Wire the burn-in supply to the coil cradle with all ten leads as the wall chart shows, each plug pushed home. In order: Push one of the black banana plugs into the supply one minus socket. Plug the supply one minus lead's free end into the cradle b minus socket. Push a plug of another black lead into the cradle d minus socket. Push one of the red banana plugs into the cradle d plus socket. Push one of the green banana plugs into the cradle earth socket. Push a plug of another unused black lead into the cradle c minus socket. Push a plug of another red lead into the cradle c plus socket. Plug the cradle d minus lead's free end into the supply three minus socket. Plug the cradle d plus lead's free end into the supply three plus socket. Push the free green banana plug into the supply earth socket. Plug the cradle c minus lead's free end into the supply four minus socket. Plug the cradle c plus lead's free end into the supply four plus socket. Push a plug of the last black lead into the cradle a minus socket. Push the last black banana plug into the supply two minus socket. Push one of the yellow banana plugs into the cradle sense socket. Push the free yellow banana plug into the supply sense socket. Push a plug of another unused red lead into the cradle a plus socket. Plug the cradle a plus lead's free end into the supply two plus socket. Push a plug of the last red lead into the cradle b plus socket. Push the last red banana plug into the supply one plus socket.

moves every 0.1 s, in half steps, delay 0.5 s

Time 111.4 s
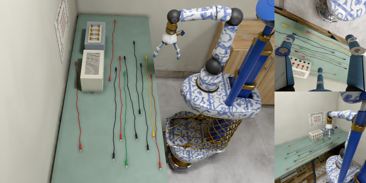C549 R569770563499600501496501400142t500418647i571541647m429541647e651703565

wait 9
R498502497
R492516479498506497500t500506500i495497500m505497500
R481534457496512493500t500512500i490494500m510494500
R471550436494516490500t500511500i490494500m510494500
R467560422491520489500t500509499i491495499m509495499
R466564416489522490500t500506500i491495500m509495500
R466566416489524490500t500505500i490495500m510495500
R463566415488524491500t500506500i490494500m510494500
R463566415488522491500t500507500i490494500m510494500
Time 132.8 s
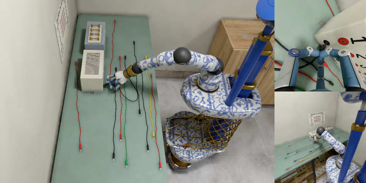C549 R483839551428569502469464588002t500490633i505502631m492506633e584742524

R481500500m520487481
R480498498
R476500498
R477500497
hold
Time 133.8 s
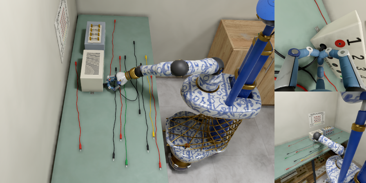C549 R480839551414551495469457585001t500489633i504502629m492506633e582755514

Rt500492500i512508503m492504499
Rt500490501m490504500
Rt500494501m493503502
Rt500498500m497501501
R503496501501500497500
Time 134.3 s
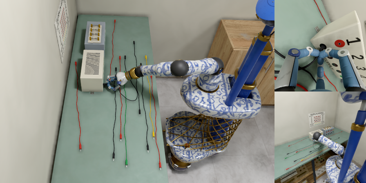C549 R480838551414551495469457585001t500489633i504502630m492506634e582755513

R517482501501500490500t500501500i501500500
R533464501501500483500
R548454502502500476500
R552458501500500469500
R541474499498504466500
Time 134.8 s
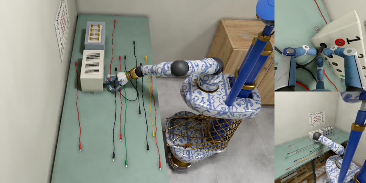C549 R481838551414551495469457585022t500480633i516509633m483510633e582755513

R527488498500510465500
R513490499501514467500e514456559
R507488500501514471500e508486516
R508492502499514471500
R514498501498514466500
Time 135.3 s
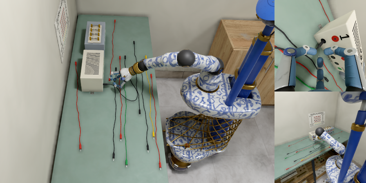C549 R490830551424564495463462585022t500481633i517509633m483510633e590738519

R517498501498516462500
R514496501496518463500
R514496501494520464500
R514496501493520465500
R515496502493520465500
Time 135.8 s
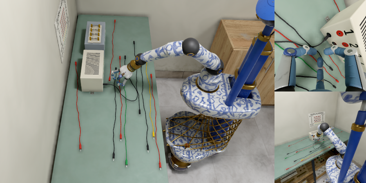C549 R495828551444583502463473589022t500481633i517509633m483510633e593730527

R515496502491520466500
R516496500489520467500
R518494499488520468500
R519494500487522471500
R519494500485524472500
